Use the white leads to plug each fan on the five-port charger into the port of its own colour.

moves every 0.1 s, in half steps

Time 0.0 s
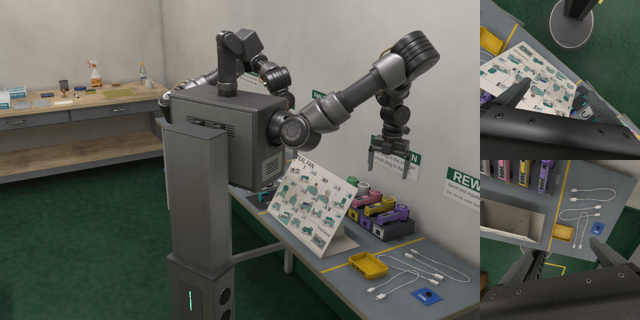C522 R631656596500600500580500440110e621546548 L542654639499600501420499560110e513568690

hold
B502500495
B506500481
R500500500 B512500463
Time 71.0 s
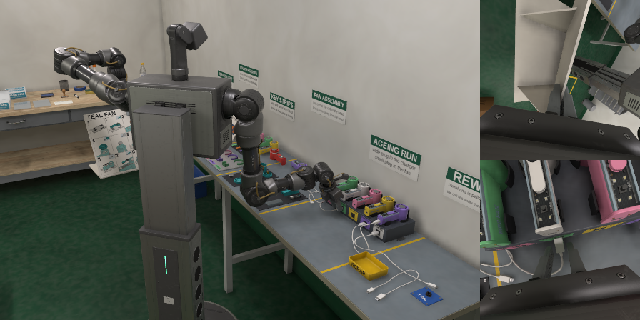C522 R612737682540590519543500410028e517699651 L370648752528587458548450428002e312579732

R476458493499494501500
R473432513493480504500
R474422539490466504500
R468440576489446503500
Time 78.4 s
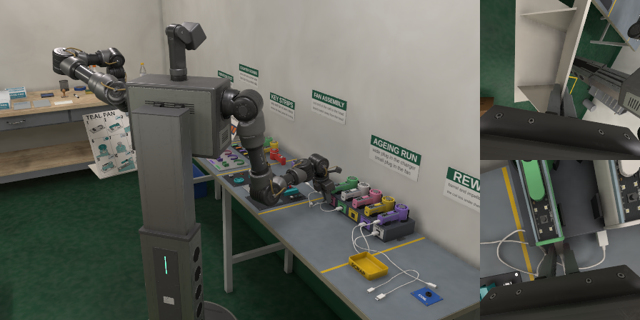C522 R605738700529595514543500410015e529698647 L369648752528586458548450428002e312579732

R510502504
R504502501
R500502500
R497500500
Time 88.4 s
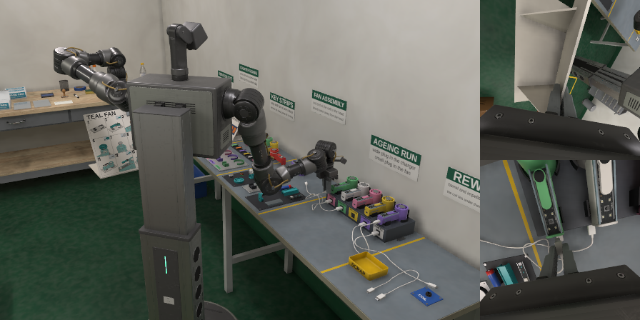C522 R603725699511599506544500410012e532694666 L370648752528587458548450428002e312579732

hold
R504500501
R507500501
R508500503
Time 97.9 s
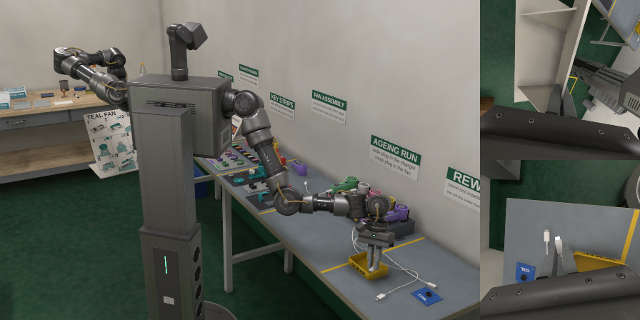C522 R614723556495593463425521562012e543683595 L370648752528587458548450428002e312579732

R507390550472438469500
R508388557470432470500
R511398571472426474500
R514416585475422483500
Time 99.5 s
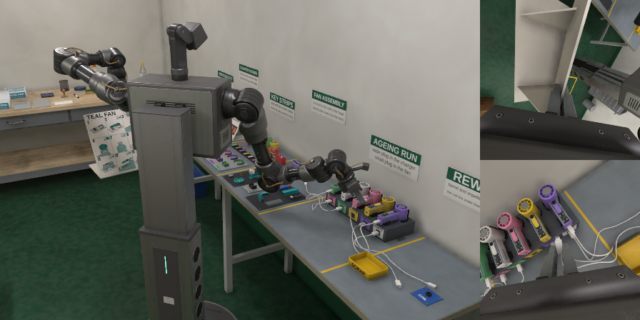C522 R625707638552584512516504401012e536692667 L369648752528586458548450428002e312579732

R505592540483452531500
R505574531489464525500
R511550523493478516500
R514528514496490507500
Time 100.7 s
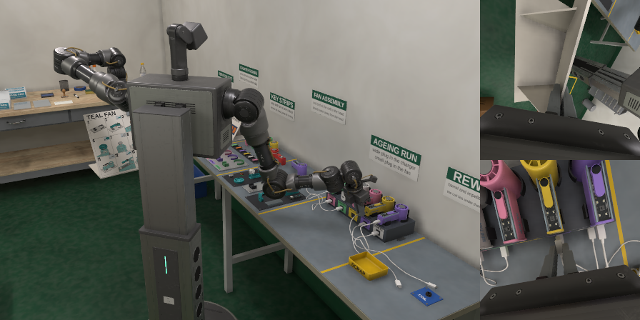C522 R628724647531594515544500410012e540694657 L370648752528587458548450428002e312579732

R508502503
R507500501
R507498501
R507500501
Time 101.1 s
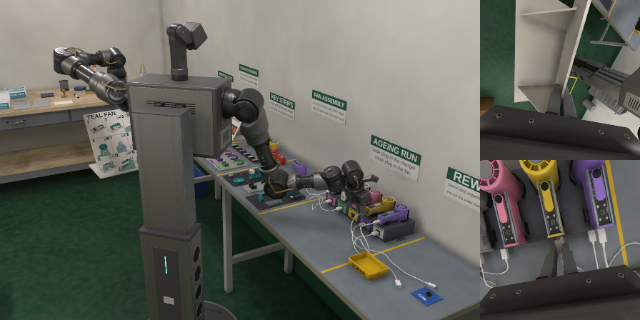C522 R630724647531594515544500410012e541694656 L369648752528587458548450428002e312579732

R508500503
R511500506
R514500506
R516500507
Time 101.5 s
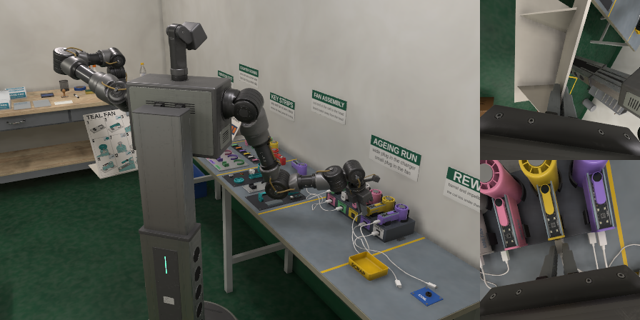C522 R631724648530594515544500410012e542693655 L369648752528586458548450428002e312579732

R517502509
R520500509
hold
hold
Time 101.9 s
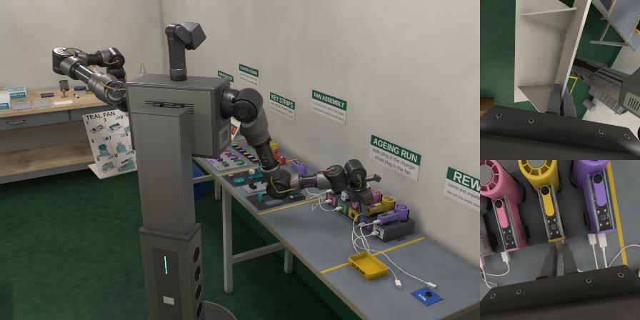C522 R631724648528595514544500410012e543693654 L369648752528586458548450428002e312579732

R521502510
hold
hold
R514502506 L507498501
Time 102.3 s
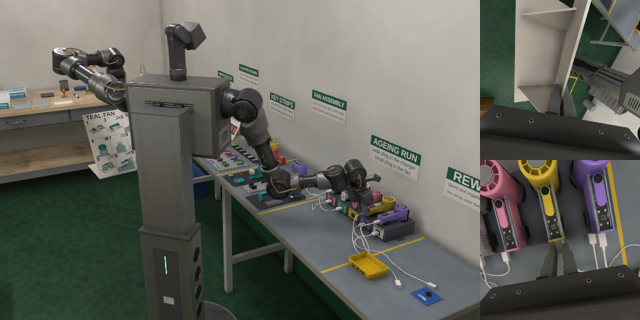C522 R631724648528595514544500410012e543693654 L369648752528586458548450428002e312579732

R506502503
R499502499
R494502497 L503498503
R494500497
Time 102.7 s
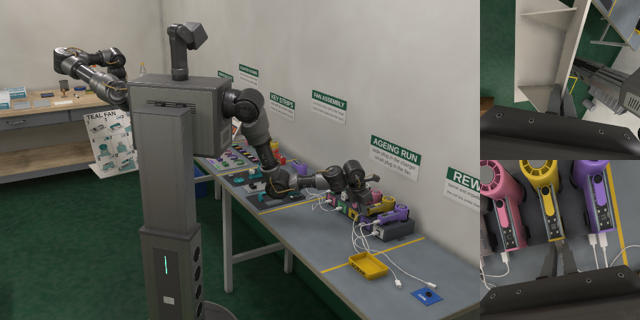C522 R631725648531594515544500410012e541694656 L369648752528587458548450428002e312579732

R494500497
L501498499
hold
R500500497500500500513
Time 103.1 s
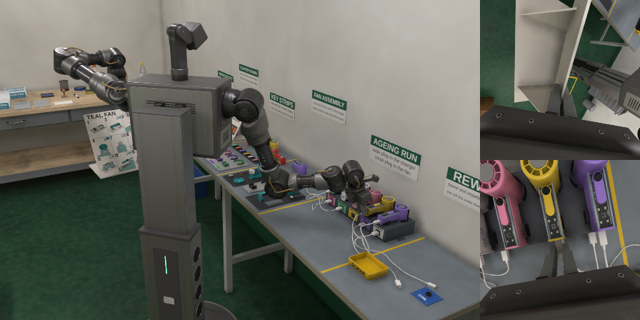C522 R630725648531594515544500410012e541694657 L370648752528587458548450428002e312579732

hold
R499500499 L499498499
hold
R500500500500500500503
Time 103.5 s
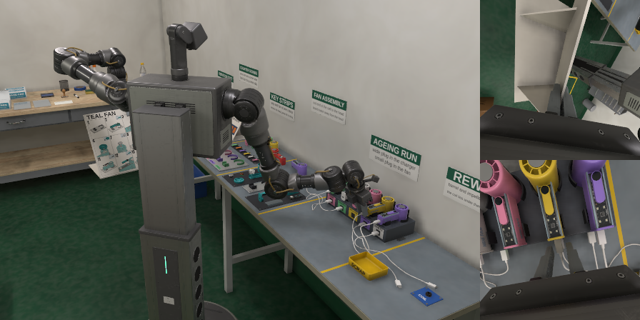C522 R630724647531594515544500410025e541694656 L369648752528587458548450428002e312579732

R493488496500502500500
R485472487500504500500
R486470460500516503500
R493482428500534503500 L499498499
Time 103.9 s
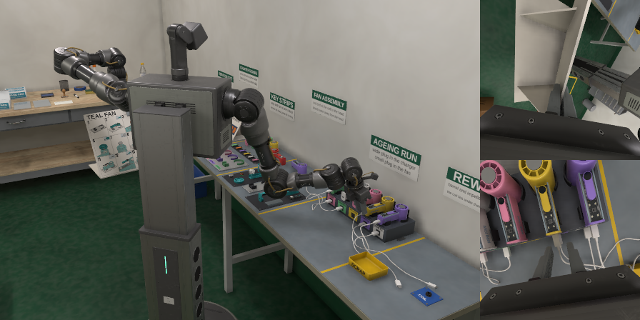C522 R628720643531594513539500408028e541694657 L369648752528586458548450428002e312579732

R496494397499550504500
R498500381499560504500
R498500370499566504500
R497498371499566504500
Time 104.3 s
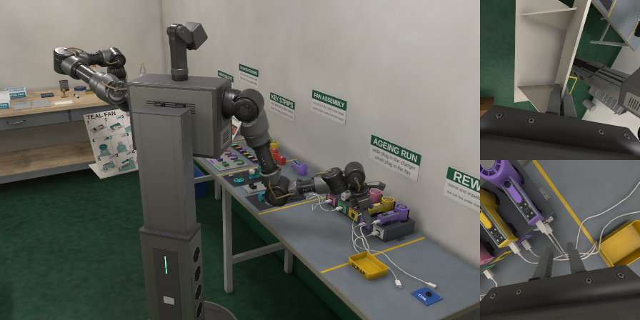C522 R627719619531595499497500400028e541695641 L369648752528587458548450428002e312579732

R497498371499566501500
R496498374497566497500
R498500373497566494500
R497500368497566491500
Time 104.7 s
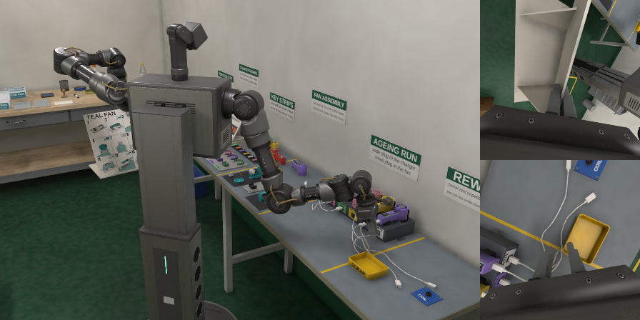C522 R627719591528595483449499414028e542693622 L369648752528586458548450428002e312579732

R498498373496564487500
R497498374494564489500
R497506374494564489500
R496516380497564491500
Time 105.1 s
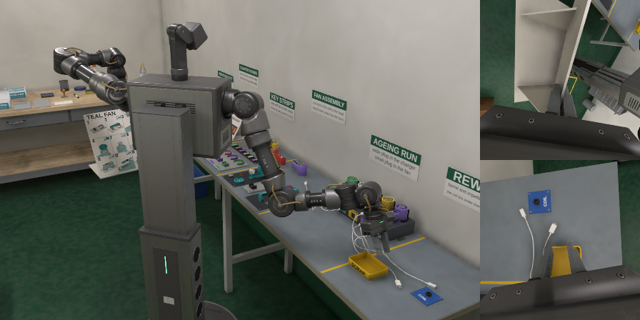C522 R626719563523592468415503448028e543688606 L369648752528586458548450428002e312579732

R496538402501554499500
R498562432506544506500
R497566460507530510500
R500550477506518509500
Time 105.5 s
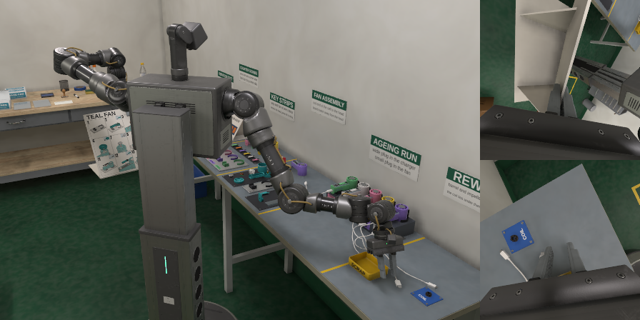C522 R625730547509593465402502480028e552681601 L369648752528587458548450428002e312579732

R500528492503510506500
hold
hold
hold
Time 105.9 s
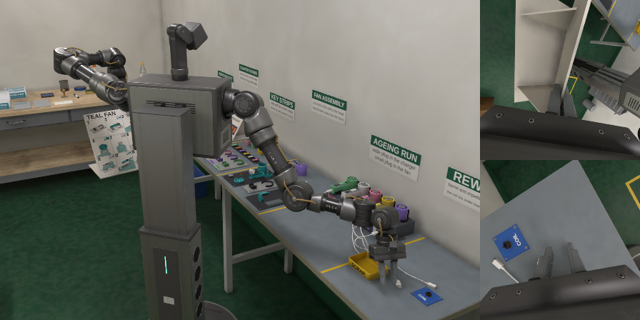C522 R625733545505594466401500485028e555679601 L369648752528587458548450428002e312579732

R500502500
hold
hold
R500502497
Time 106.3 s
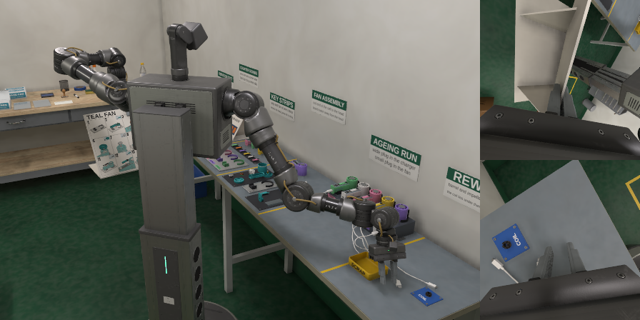C522 R625734545505594466401500484028e555679601 L370648752528587458548450428002e312579732

hold
hold
R514502511500506500500
R528502526503512500500e524486504
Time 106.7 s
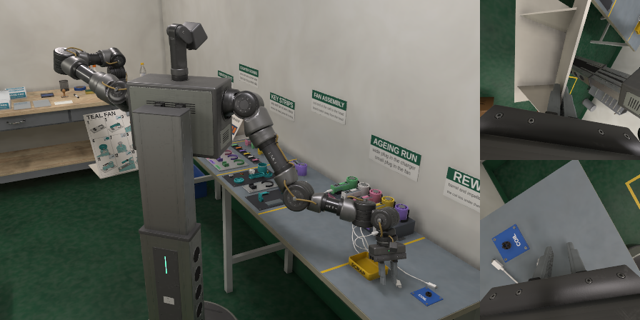C522 R626734546505594466401500486028e556679601 L369648752528587458548450428002e312579732

R545502543503520500500
R553506551500526500500
R551514548500524500500
R538522538500518500500
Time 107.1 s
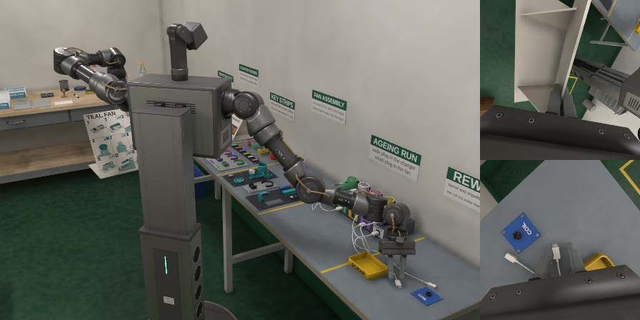C522 R636736556499594466400500502028e568672605 L369648752528587458548450428002e312579732

R522530523500510500500
R507534507
R500532500
R499526499
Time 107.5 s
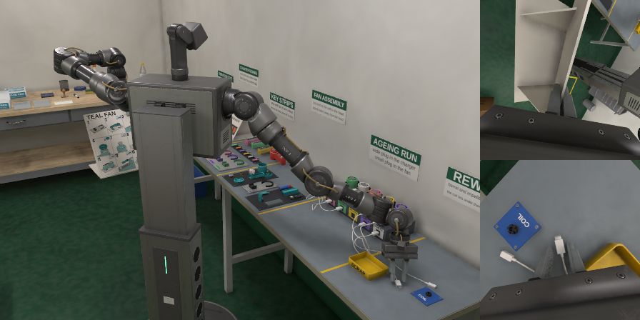C522 R639743559497594466400500507028e574668608 L369648752528587458548450428002e312579732

R500516500
hold
hold
R500504500500502500472
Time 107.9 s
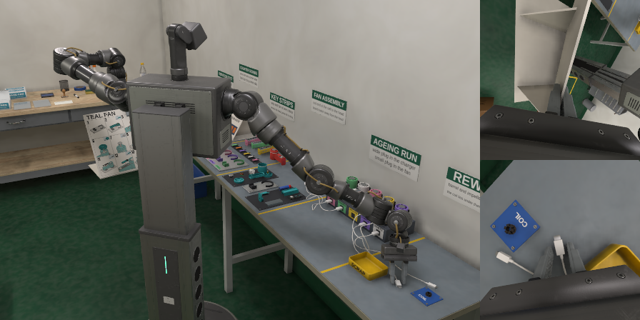C522 R639744559498594466400500507028e575667608 L369648752528586458548450428002e312579732

hold
hold
hold
hold
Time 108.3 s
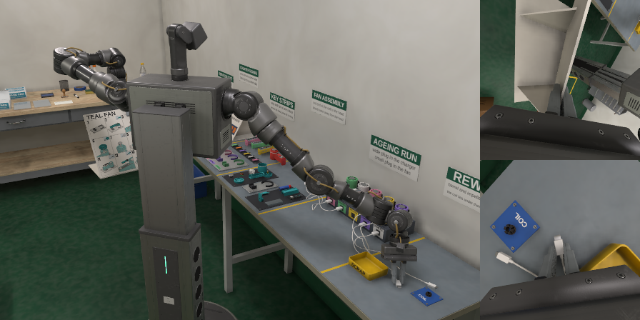C522 R639744559497594466400500508015e575667608 L369648752528586458548450428002e312579732

hold
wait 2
R501482501500498500500
R500456503499496499500
R493436510496488493500
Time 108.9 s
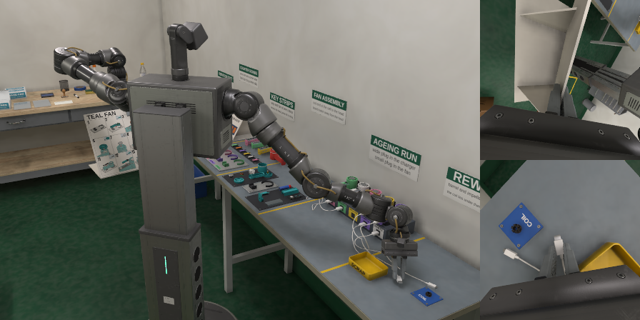C522 R639738559499594465400501505015e572670608 L370648752527587458548450428002e312579732

R484428518490480487500
R479420527487474484500
R476410535486468480500
R469404548485460479500
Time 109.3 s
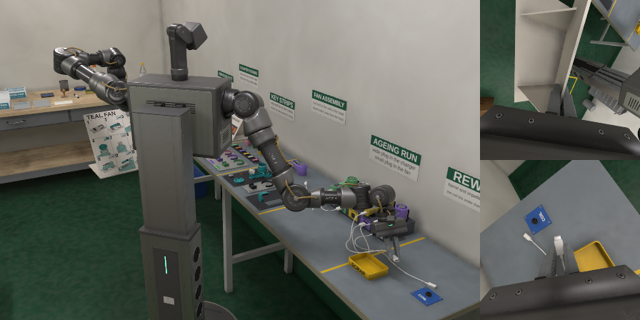C522 R635719566521588458403515483015e553682603 L369648752528587458548450428002e312579732

R456416566485452484500
R444434583487446493500
R436464597490442501500
R431490607493440510500
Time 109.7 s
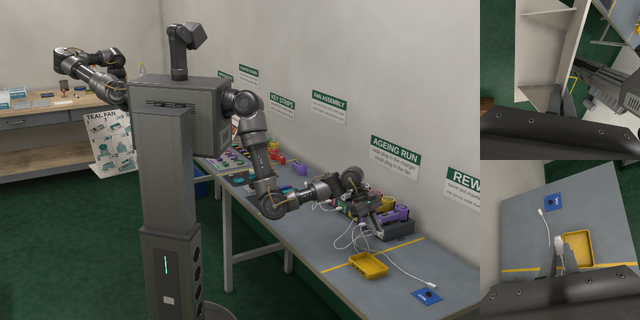C522 R622708585540584463418515445015e532688598 L369648752528587458548450428002e312579732

R429508613491434514500
R430518614491430514500
R430524614490428515500
R430526614490426515500
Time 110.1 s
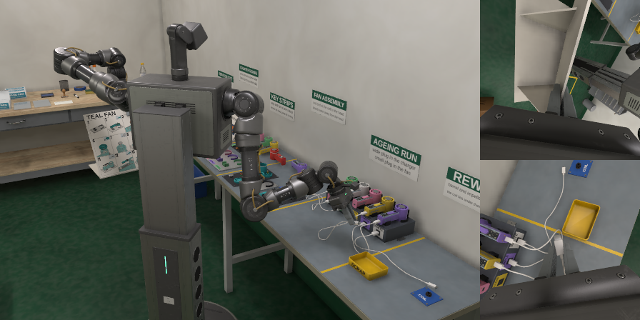C522 R607711609546586479455502411015e515695609 L369648752528587458548450428002e312579732

R427530614490424515500e430522580
R434530616490426515500e442514569
R457526619491430514500
R484524623496432513500
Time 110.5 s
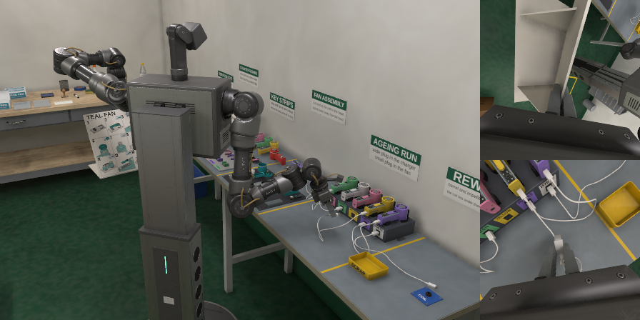C522 R595717634543590498508494401015e502699624 L369648752528586458548450428002e312579732

R530516613500448508500
R569514604503462506500
R582530585506472506500
R576550571506478506500
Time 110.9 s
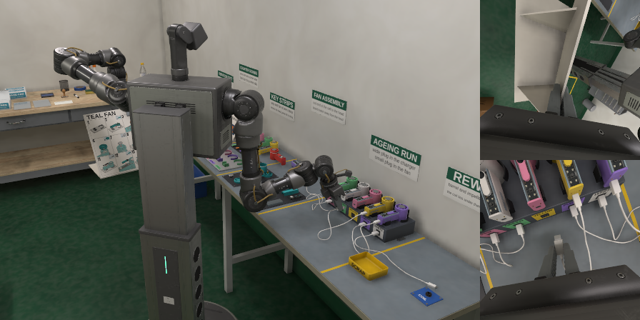C522 R609723655537592512536498407015e515700641 L370648752528587458548450428002e312579732

R558572553504482507500
R539580534501488507500
R527562521500494506500
R521536510
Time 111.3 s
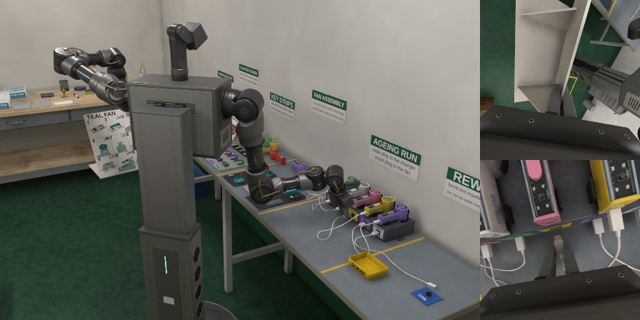C522 R617737663531594515543500410015e524698655 L369648752528586458548450428002e312579732

R513516501
R504504499500500500500
R500500500
hold
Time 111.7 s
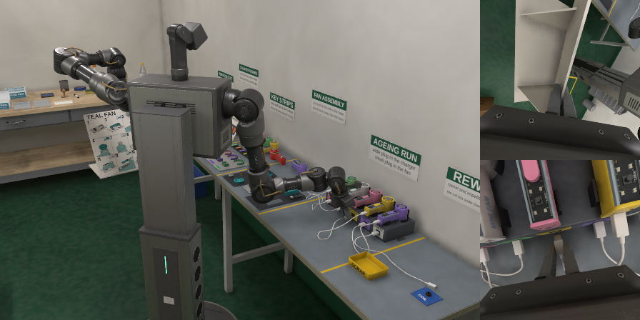C522 R618738663531594515544500410015e525698655 L369648752528587458548450428002e312579732

hold
hold
R504502501
R507502504
R507500504
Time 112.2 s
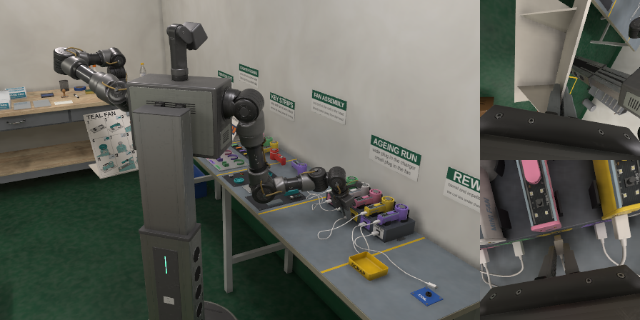C522 R619738664531594515543500410015e526698655 L369648752528587458548450428002e312579732

R506500503
R507500501
R507500501
R508500503
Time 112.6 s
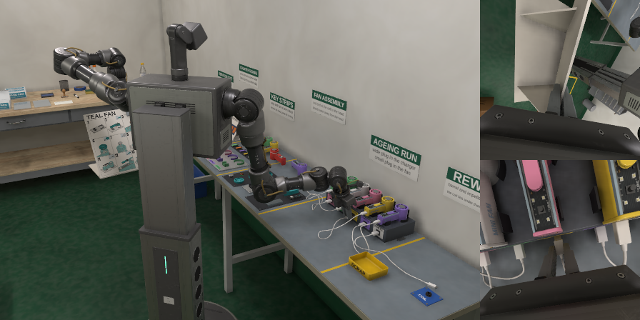C522 R620738664531594515543500410015e527698655 L369648752528586458548450428002e312579732

R513500504
R514500506
R517500506
R521500507
